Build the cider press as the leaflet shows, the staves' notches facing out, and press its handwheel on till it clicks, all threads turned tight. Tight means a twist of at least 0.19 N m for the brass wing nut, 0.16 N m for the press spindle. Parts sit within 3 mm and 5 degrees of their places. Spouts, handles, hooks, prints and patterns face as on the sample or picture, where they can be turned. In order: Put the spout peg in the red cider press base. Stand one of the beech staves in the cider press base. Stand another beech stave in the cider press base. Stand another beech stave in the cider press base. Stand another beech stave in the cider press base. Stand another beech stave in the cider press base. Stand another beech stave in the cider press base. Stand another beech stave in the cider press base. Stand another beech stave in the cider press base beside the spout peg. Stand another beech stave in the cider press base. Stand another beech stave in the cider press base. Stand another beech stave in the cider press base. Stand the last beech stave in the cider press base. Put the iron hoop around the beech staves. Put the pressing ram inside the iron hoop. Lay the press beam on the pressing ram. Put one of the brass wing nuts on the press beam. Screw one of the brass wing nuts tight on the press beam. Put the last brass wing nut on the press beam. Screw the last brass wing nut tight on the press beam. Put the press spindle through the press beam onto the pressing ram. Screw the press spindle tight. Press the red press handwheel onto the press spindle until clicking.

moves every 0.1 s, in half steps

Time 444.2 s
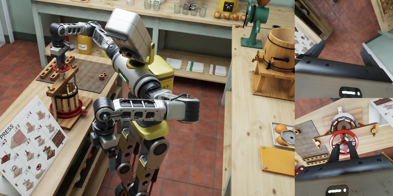C537 R399737633500600500471500404027e435707690 L478713447500600500546500411110e546671467

R500506500499496501500
R500512500499494501500
R500520500
R500524500499498499500
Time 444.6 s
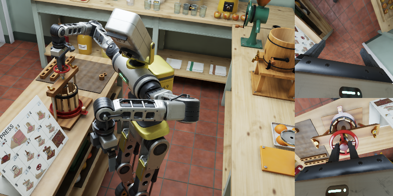C537 R399739633499600499473499404027e436706691 L478713447500600500546500411110e546671467

R500524500
R500520500
R500512500
hold
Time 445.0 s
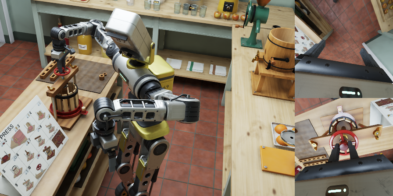C537 R399743633500600499474499404027e438705692 L479713447500600500546500411110e546671467

hold
R500516500500500500500
R500522500
R500530500
R500538500
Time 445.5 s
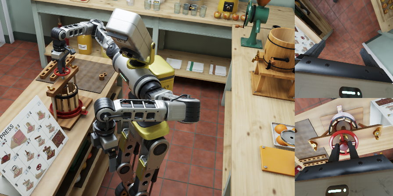C537 R399744633498600499473499404027e438705692 L479713447500600500546500411110e546671467

R500544500
R500550500
hold
R493504504500500500500
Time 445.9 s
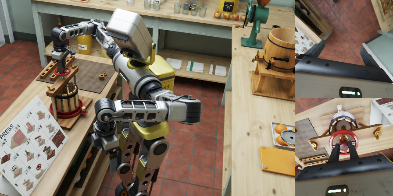C537 R399744633497600500473499404027e438705692 L479714447500600500546500411110e546671467

hold
R494504503
hold
hold
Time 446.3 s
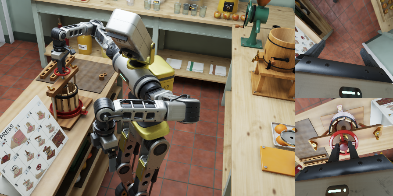C537 R399744633498600500474499404027e438705692 L479713447500600500546500411110e546671467

R494500503
R494498503
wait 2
R494498503499500501517
hold
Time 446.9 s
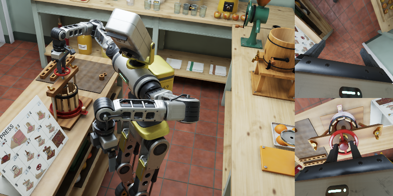C537 R398743633498600500474499404044e438705692 L478713447500600500546500411110e546671467

hold
L500502500
hold
hold
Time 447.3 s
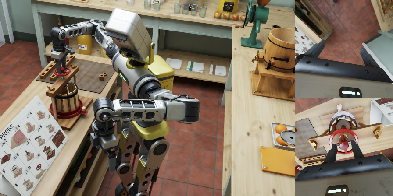C537 R398743633498600499474499404044e438705692 L478713447500600500546500411110e546671467

Re503492500
hold
Re504484501 Le499498501
Re506480500
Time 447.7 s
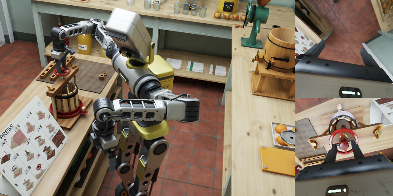C537 R398744633498600499473499404044e439703692 L478714447500600500546500411110e546671467

Re506474500
Re508466500
Re513458501
Re513446496
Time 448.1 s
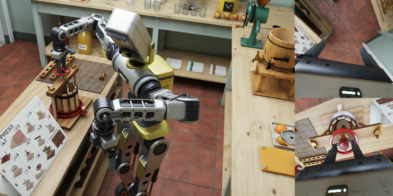C537 R398743633498600499473499404044e440696692 L478713447500600500546500411110e546671467

Re516438493
Re516434487
R500498500e516438484
R500488500e511460489
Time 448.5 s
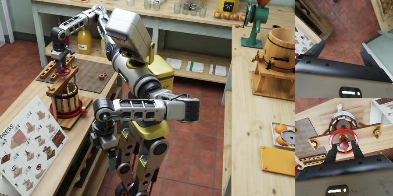C537 R398743633498600500473499404044e444683690 L478714447500600500546500411110e546671467

R500474500
R506452500
R514434500
R530424499
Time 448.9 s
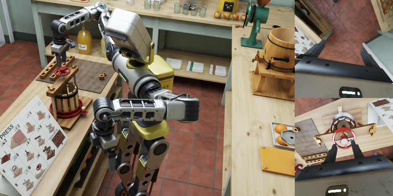C537 R400732633498600499474499404044e447678689 L478713447500600500546500411110e546671467

R545424497
R552434496
R551450497
R540468497
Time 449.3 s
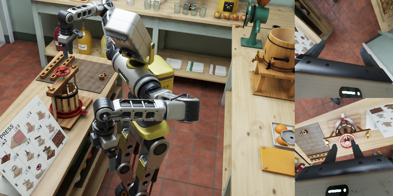C537 R411719632497600499474499404044e454674690 L478714447500600500546500411110e546671467

R524482499
R511492500
R503498500
hold
hold
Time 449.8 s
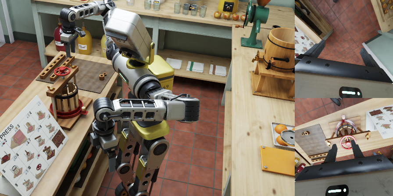C537 R413717632498600499474499404044e456673690 L478714447500600500546500411110e546671467

R487508499
R473518501
R453538501501500499500
R442558501501500496500
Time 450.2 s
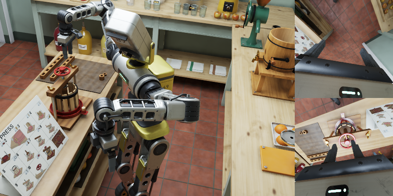C537 R408721632498600500473499404044e452674689 L478713447500600500546500411110e546671467

R446572500
R459576501
R479566501500500500500
R494552500
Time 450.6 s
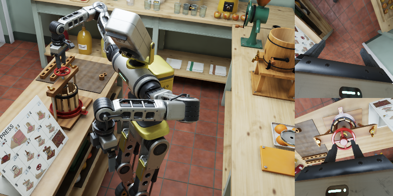C537 R399736633501600500473500404044e444678688 L478714447500600500546500411110e546671467

R500540500
R500530500
R500518500
hold
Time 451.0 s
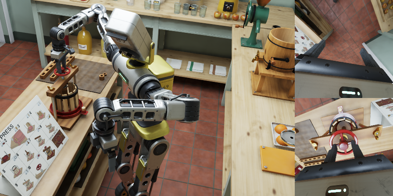C537 R399743633500600500473500404044e443681689 L478714447500600500546500411110e546671467

hold
hold
R501498501500500500460
R501498501500500500460
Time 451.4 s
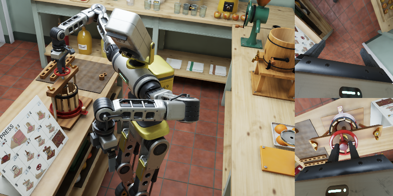C537 R399743633500600500473500404027e443681689 L478714447500600500546500411110e546671467

R501498501500500500471
R500496500
hold
R500494500
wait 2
R500492500500500500517
hold
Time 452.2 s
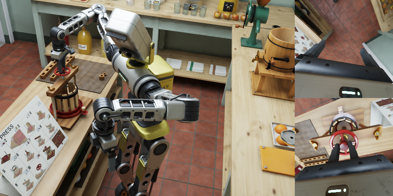C537 R399743633500600500473500404027e443681689 L478713447500600500546500411110e546671467

hold
hold
R500498500
R501486499
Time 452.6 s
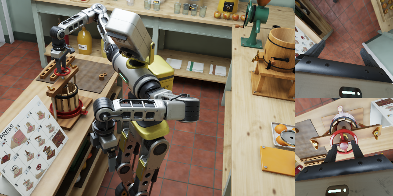C537 R399742633500600500473500404044e444680689 L478714447500600500546500411110e546671467

R504466499
R508444500
R521430499
R537424497
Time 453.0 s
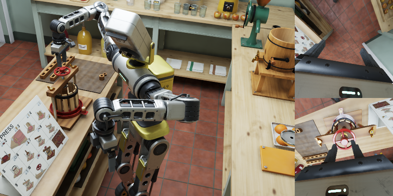C537 R400733633500600500473500404044e447677689 L478714447500600500546500411110e546671467

R549428496
R554438497
R547454499
R533472499
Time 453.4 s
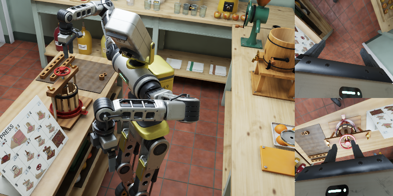C537 R411718632500600500473500404044e454673689 L478714447500600500546500411110e546671467

R518488499
R507496499
hold
hold
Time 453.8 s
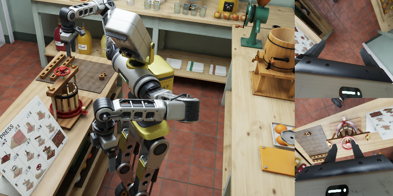C537 R414716632500600500473500404044e455672690 L478714447500600500546500411110e546671467

hold
hold
hold
hold
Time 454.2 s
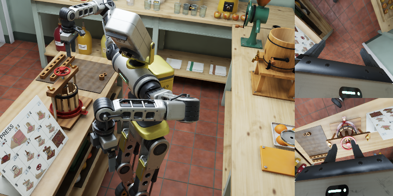C537 R414716632500600500473500404044e455672690 L478714447500600500546500411110e546671467

hold
hold
hold
hold
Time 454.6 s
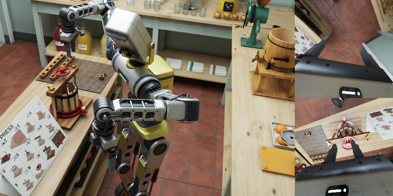C537 R414716632500600500473500404044e455672690 L478714447500600500546500411110e546671467

done
